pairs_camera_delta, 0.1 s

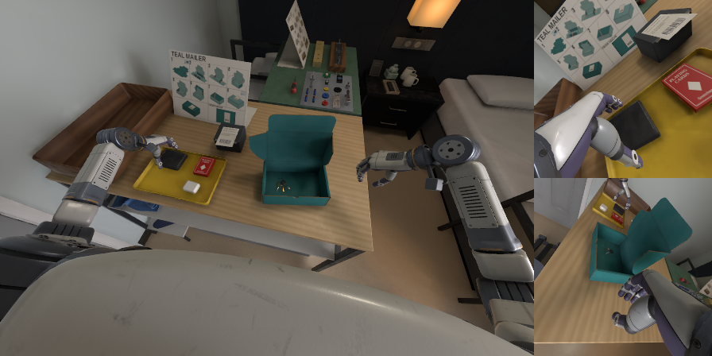R 340 9 605, 0 55 84, -85 -44 29, 31, tips 15 24 124, 21 70 125, 4 70 126, -12 70 122, -27 72 109. L -428 -95 784, 0 55 84, -29 80 -52, 96, tips 16 11 123, 21 -104 125, 4 -106 126, -13 -104 121, -28 -102 103. Base. Head 11 57. Camera 1542, 0 -54 -84

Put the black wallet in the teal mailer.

R: position x=+0 y=-1 z=+1 grip=+1 thumb thumb_x=+0 thumb_y=+0 thumb_z=+0 middle middle_x=+0 middle_y=-1 middle_z=-1 ring ring_x=+0 ring_y=+0 ring_z=+0 little little_x=+0 little_y=+0 little_z=+0 | L: position x=+3 y=+4 z=+17 rotation rx=+0.1 ry=-0.1 rz=+0.1 thumb thumb_x=+0 thumb_y=-2 thumb_z=+1 index index_x=+0 index_y=+0 index_z=+1 middle middle_x=+0 middle_y=+1 middle_z=+0 ring ring_x=+0 ring_y=+0 ring_z=+0 little little_x=+0 little_y=+0 little_z=-1 | base forward=+0 left=+0 turn_left=+0.0
